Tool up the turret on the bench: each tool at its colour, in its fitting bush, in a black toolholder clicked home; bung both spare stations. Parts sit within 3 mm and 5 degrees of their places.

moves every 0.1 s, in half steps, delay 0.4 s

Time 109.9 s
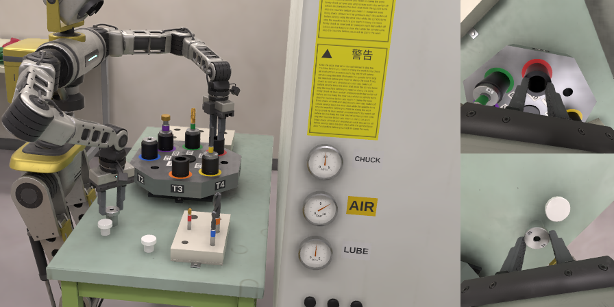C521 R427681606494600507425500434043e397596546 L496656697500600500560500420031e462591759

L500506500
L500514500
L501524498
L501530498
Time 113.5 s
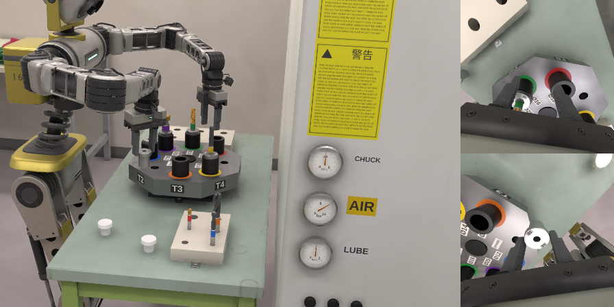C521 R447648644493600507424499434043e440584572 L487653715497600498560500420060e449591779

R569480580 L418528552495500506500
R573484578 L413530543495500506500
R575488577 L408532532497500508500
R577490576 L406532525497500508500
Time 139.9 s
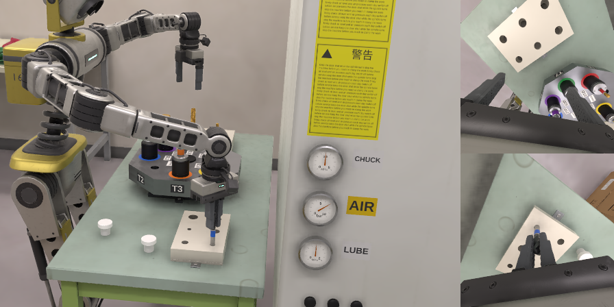C521 R497669568500600500425500434011e427595560 L469627745500600500560500420110e422585798

R500480500
R500458500
R500434503
R497422508
R484424533
R470436560e481470488
R461446581e486470492
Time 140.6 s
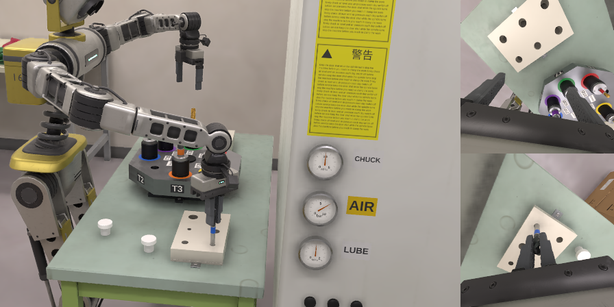C521 R497663568500600500425500434011e426592559 L469627745500600500560500420110e422585798

R457454591
R454460597
R454462597
R456464598
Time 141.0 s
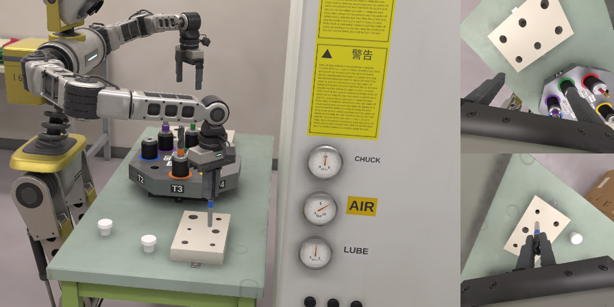C521 R491647579500600500425500434011e423586556 L469627745500600500560500420110e422585798

R455468599
R454470601
R453470598e527476524
R453472598e532474530
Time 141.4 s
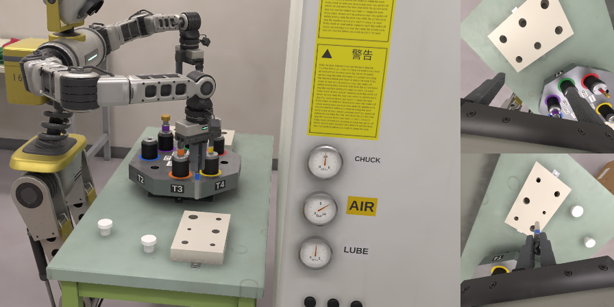C521 R483639597500600500424500434011e423582557 L469627745500600500560500420110e422585798

R453474598e539474541
R452476600e542478546
R454478601e545476553
R454480601e546474562
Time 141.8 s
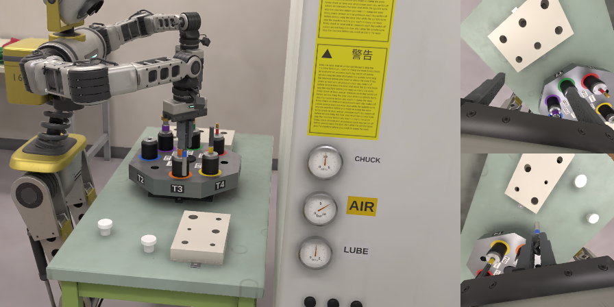C521 R473633618500600500425500434011e429578562 L469627745500600500560500420110e422585798

R454480601e545474572
R452484600e542474576
R451488601
R452492602
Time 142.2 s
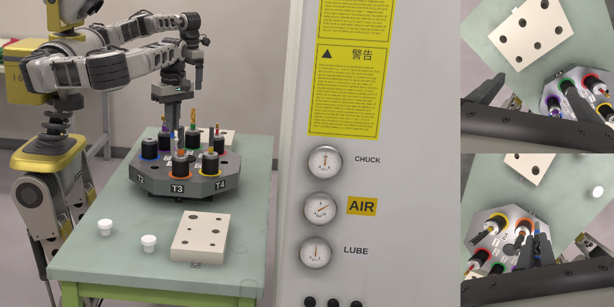C521 R463628640500600500425500434011e439572574 L469627745500600500560500420110e422585798

R455498599
R459504587
R464510571
R478512547
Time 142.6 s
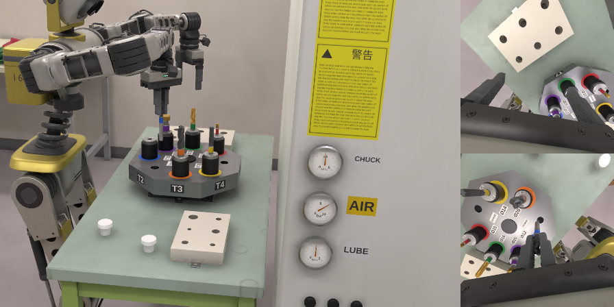C521 R451625664500600499425500434011e448567592 L469627745500600500560500420110e422585798

R489510524
hold
hold
R500500500
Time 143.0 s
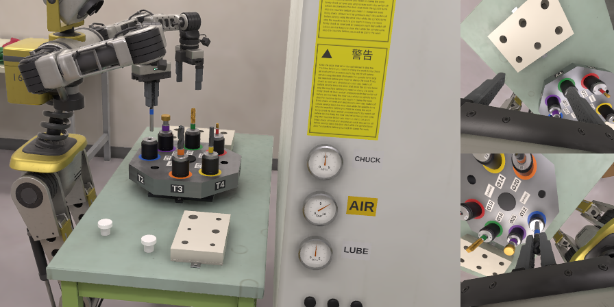C521 R444626679500600500425500434011e452566608 L469627745500600500560500420110e422585798

hold
R500502500
R500514500
R500528500
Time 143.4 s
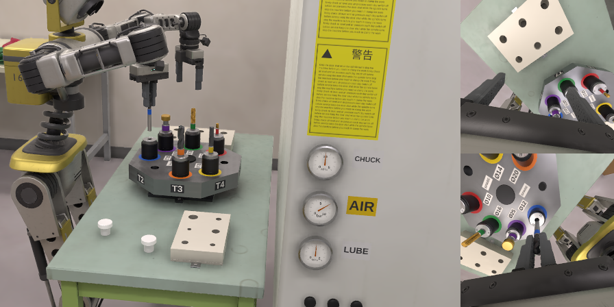C521 R443627681500600500425500434011e452567609 L469627745500600500560500420110e422585798

R502534501
R500532500
R500530500
R500532500
R500540500e503512505
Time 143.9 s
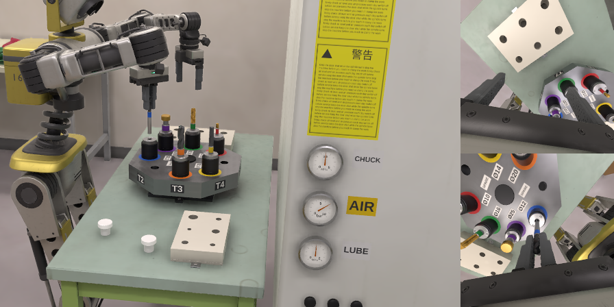C521 R443632681500600500425500434011e453569610 L469627745500600500560500420110e422585798

R500546500
R500540500
R500530500
R500516500
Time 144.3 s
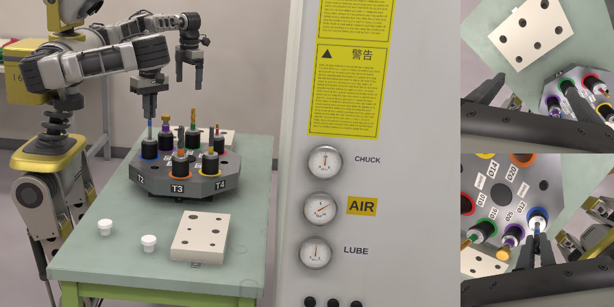C521 R443639681500600500425500434011e454572610 L469627745500600500560500420110e422585798

hold
hold
R500502500500500500517
R500500500
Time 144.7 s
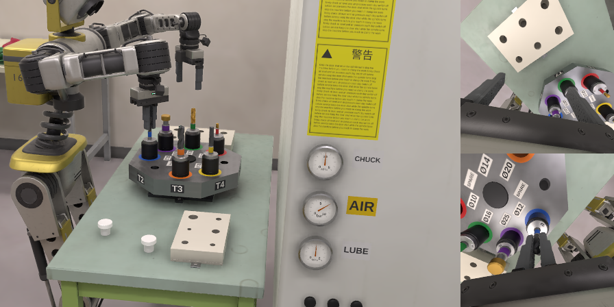C521 R443647681500600500425500434011e455575611 L469627745500600500560500420110e422585798

R500498500
R500492500
R500476500
R500458500
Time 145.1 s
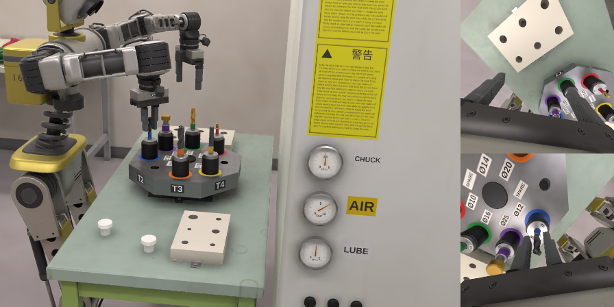C521 R444647681500600500425500434028e455575611 L469627745500600500560500420110e422585798

R500442497
R501436493
R501456463
R503488431502500501526
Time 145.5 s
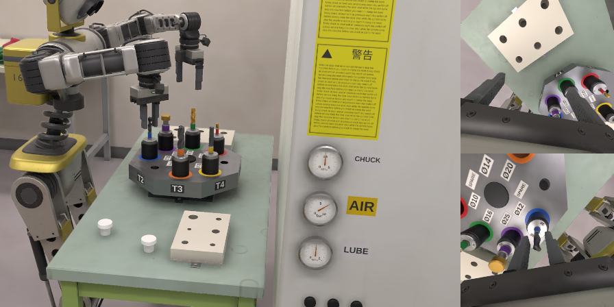C521 R443642681500600500425500434028e454573611 L469627745500600500560500420110e422585798

R503514408
R502530397502500501500
R499538398502500501500
R497540398502500504500e449526396
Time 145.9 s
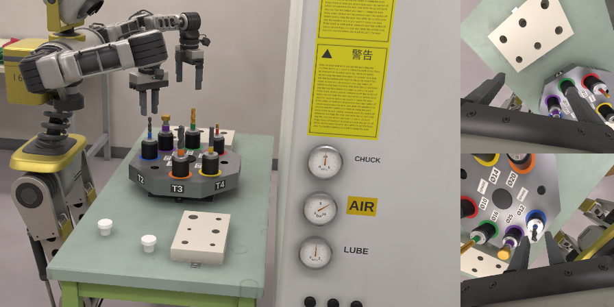C521 R444633673500600501425500434042e451569601 L469627745500600500560500420110e422585798

R492542400502500504500
R488544402503500502500
R483546402503500502500
R480548403
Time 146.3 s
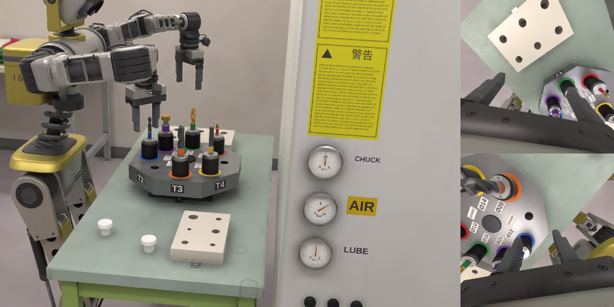C521 R444640651498600503425500434054e443575579 L469627745500600500560500420110e422585798

R476550405500500503500
R472550406502500504500
R468550408e387526446
R464552410502500501500e382520456
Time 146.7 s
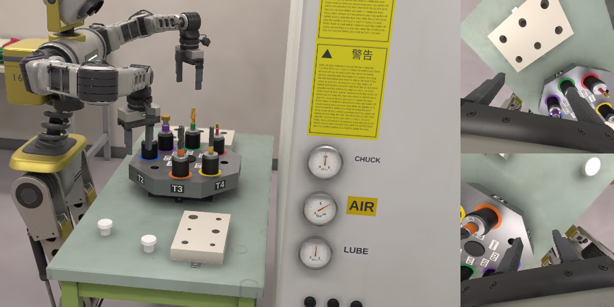C521 R440650630497600505425501434054e425583558 L469627745500600500560500420110e422585798

R463552412502500501500
R461554413
R467550426
R473542441499500502500
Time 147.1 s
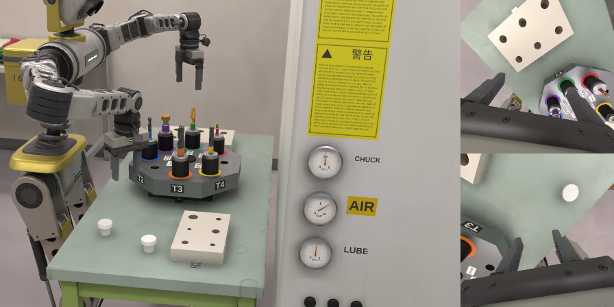C521 R434661611495600507425501434054e401589546 L469627745500600500560500420110e422585798

R481528462
R490516480
hold
hold
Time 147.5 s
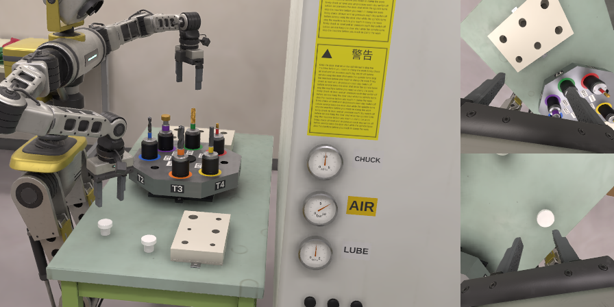C521 R426672595494600507425500434054e381592544 L469627745500600500560500420110e422585798

hold
R500500500
R500504500
R499520502
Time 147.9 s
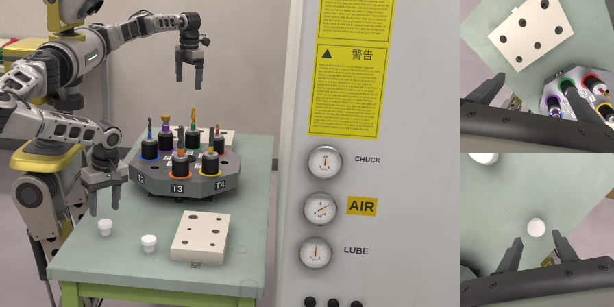C521 R425674592493600507425500434054e378592544 L469627745500600500560500420110e422585798

R500538503
R502544501
R500538500
R500522500
R500510500
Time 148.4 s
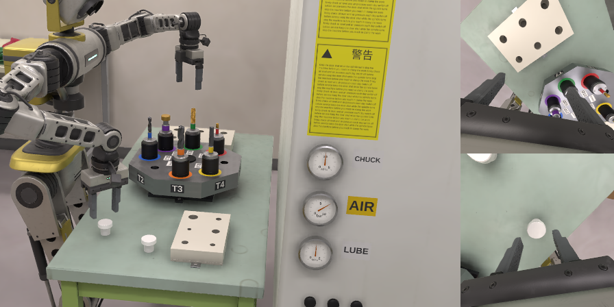C521 R425678592494600507425500434054e381593544 L469627745500600500560500420110e422585798

hold
hold
R500500500502500501460
R500500500502500501460
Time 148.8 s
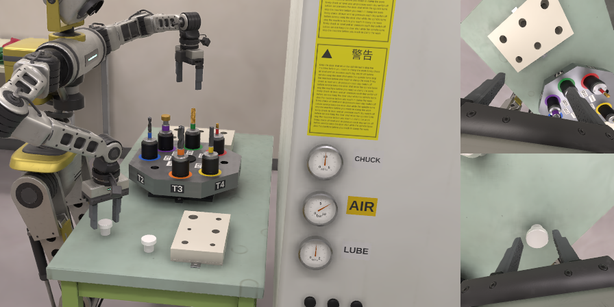C521 R425684592494600507425500434054e384594544 L469627745500600500560500420110e422585798

R500500500500500500461
hold
hold
hold
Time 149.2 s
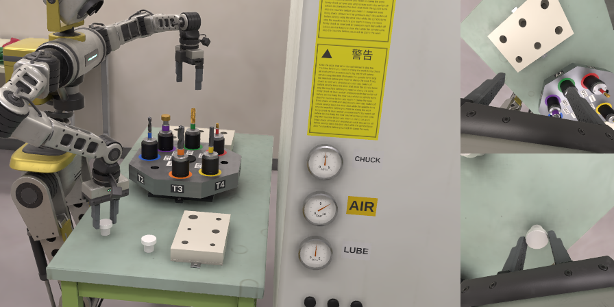C521 R425684592493599508425500434036e384594544 L469627745500600500560500420110e422585798

R500482503
R504462508
R512442533500498500500
R521432557500496500500
R529434576500492500500
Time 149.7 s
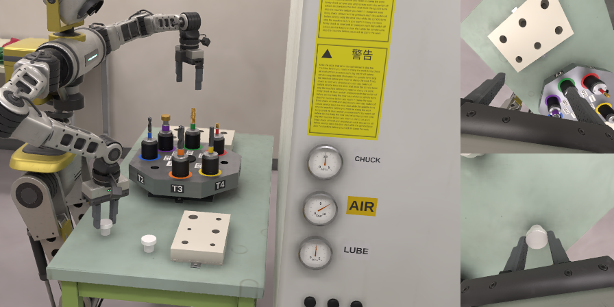C521 R425683592493599508425500434036e383593544 L469627745500600500560500420110e422585798

R531440583500490500500
R532448586500488500500
R533452590500486500500
R534458593502484501500
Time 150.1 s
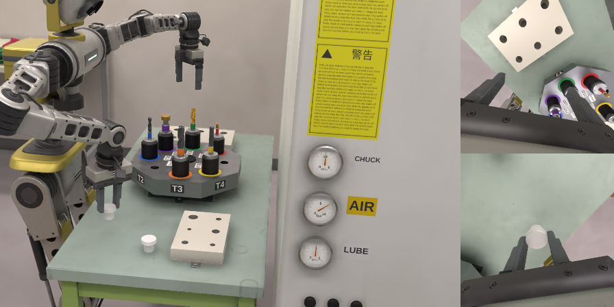C521 R428671601493600507426500433036e391592545 L469627745500600500560500420110e422585798

R534464596503484500500e614478565
R536470597501484498500
R537476598501484498500
R536488600500486500500
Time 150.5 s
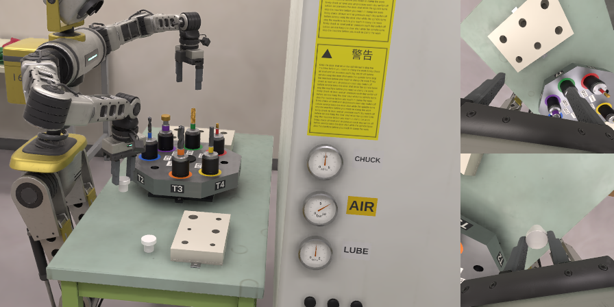C521 R435660620493600506433500426036e416590552 L469627745500600500560500420110e422585798

R534498598500488500500
R530506585503490500500
R525512568503494500500
R517512544e523504541
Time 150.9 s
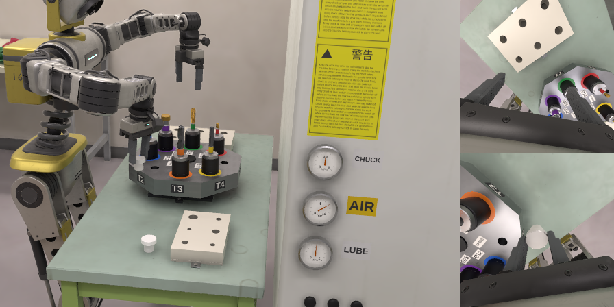C521 R443654641492600506442500419036e438587570 L469627745500600500560500420110e422584798

R508508522e511498521 Le501500498
R502504507
R502502501
hold
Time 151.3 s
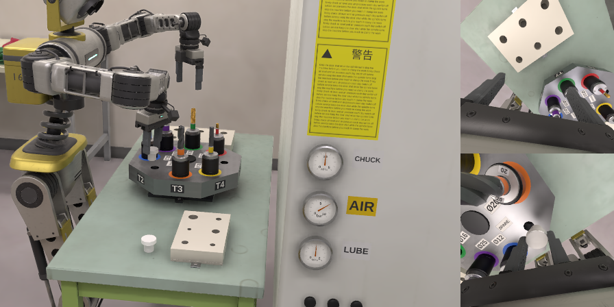C521 R449655657491599505447500415036e448588584 L469627745500600500560500420110e422585798

hold
R498518499
R498536499
R500540500
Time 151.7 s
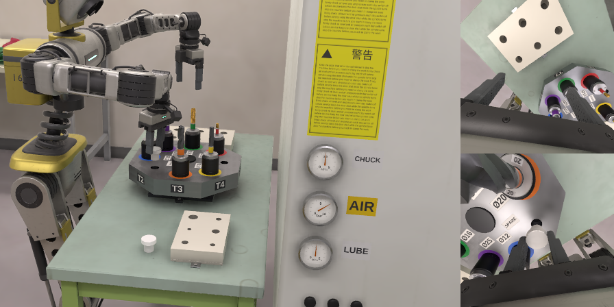C521 R450656659492599506447500415036e449588585 L469627745500600500560500420110e422585798

R500536500
R500532500
R500530500
R500528500
